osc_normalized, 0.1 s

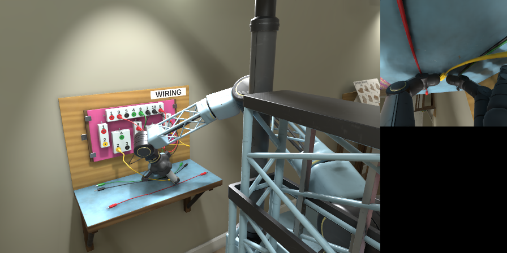R -77 788 749, 50 28 -82, -28 95 15, 11, tips 0 -19 157, 30 125 157, 0 15 160, -30 125 157. Base. Camera -457 -247 1342, 41 87 -29, 90 -43 -1

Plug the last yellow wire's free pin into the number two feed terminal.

[-0.002, -0.001, 0.005, 0.000, 0.000, 0.000, 0.94, 0.000, 0.007, 0.000, 0.000, 0.000, 0.000, 0.000, -0.008, 0.000, 0.000, 0.000, 0.000, 0.000, 0.000, 0.000]
